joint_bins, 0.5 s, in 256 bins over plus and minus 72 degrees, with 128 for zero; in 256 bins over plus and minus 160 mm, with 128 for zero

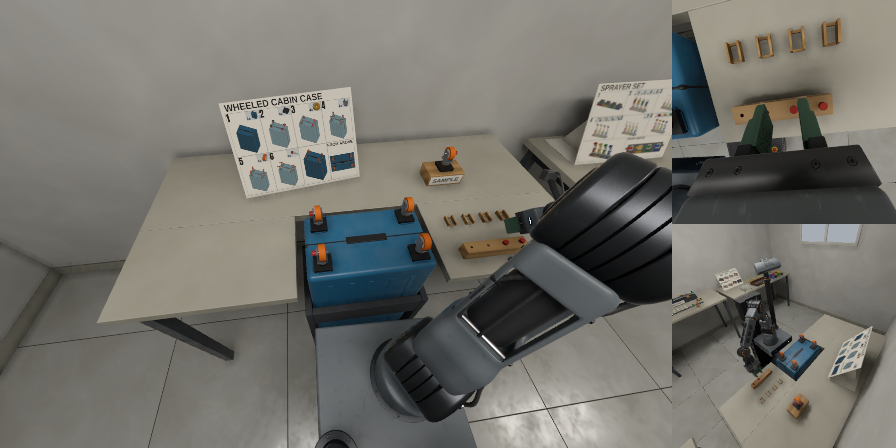R joints 61 14 111 36 47 -87, 350 -348 118, 48 3 -88, 5 -100 0, 34. Torso joints 389. Base. Head -5 52. Camera 15 159 610, 61 -6 -79, -9 -100 0

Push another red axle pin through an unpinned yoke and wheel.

129 134 129 134 123 121 91 128 128 128 128 128 128
